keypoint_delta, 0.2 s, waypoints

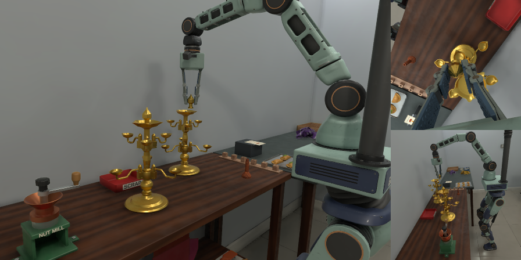R -16 80 1140, 0 100 -1, -100 0 -3, 26. Base. Camera 413, 1 18 98, 100 -3 0

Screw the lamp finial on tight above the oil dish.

R488481545473499501524499502
